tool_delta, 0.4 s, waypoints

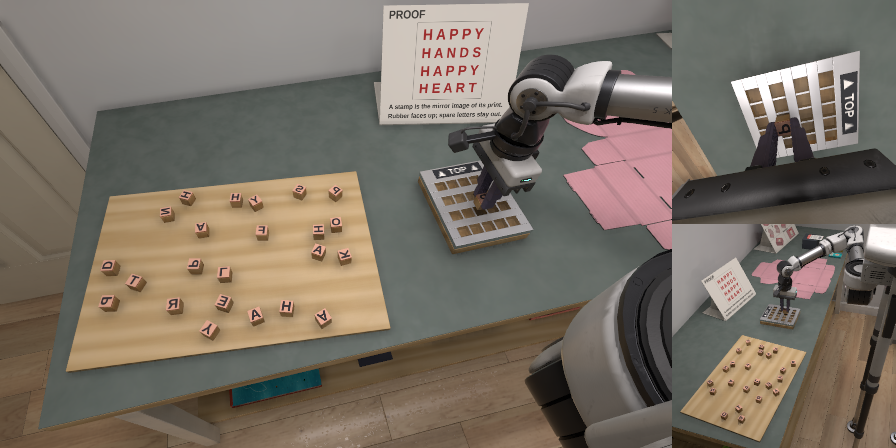R 263 536 426, -1 100 0, -24 0 97, 19. Base. Camera 612, 0 83 56, 100 0 0

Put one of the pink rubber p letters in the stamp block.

R498500502502499501482
